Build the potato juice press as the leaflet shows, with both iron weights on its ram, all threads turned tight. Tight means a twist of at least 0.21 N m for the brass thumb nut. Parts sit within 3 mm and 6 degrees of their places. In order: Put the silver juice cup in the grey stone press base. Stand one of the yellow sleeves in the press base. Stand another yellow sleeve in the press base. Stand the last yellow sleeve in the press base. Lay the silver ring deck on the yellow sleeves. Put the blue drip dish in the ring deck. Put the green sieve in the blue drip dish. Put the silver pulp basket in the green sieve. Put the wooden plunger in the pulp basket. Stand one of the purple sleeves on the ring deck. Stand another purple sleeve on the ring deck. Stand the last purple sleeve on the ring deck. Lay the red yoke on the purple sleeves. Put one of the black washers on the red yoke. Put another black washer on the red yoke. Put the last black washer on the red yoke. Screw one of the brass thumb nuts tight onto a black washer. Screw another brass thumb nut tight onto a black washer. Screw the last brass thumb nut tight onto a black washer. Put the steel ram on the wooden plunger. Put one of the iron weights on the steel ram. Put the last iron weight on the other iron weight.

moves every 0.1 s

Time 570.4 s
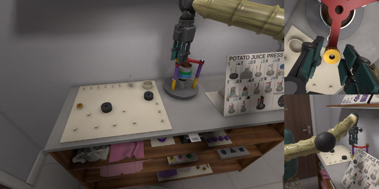C541 R546573399500600499550500413039e638534323 E497541

R499500500500449500500
R500500500500449500500e501511504
R499500500500449501500
R500501499500449501500e501510503
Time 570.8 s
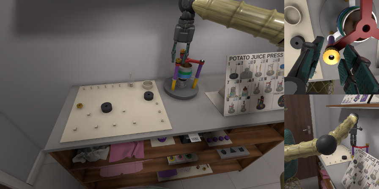C541 R546573399500600500598500482039e638538325 E497541

R500499499500449500500
R499499500500448500500e500508503
R499499500500448500500e500510504
R499500500500460500500
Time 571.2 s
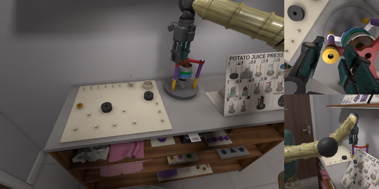C541 R546573399500600500584500555039e638542326 E497541

R500501500500481500500
hold
hold
R499499500500500500478
